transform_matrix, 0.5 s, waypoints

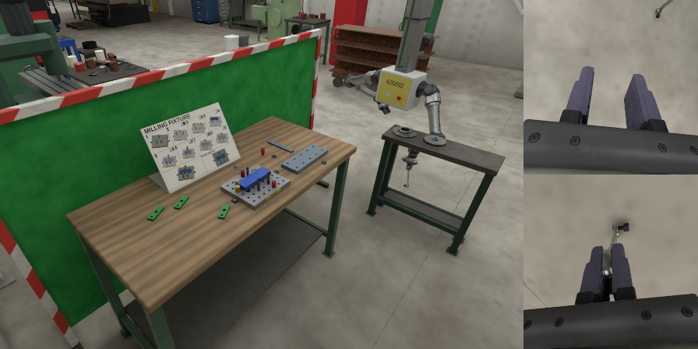R 0 -263 211, -18 -10 -98, 4 99 -11, 7. L 301 223 488, 0 -76 -65, -100 0 0, 36. Base. Camera -2423 -1284 1739, 50 65 -57, 79 -62 -1
right matrix: -0.982 0.036 -0.185 0.000 0.055 0.993 -0.101 -0.263 0.180 -0.109 -0.978 0.211; gripper: 0.007
left matrix: 0.002 -1.000 -0.004 0.301 -0.647 0.002 -0.763 0.223 0.763 0.004 -0.647 0.488; gripper: 0.036
base: 0.000 0.000 0.000

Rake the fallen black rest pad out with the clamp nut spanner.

right matrix: -0.982 0.036 -0.184 0.000 0.055 0.994 -0.099 -0.237 0.180 -0.107 -0.978 0.212; gripper: 0.000
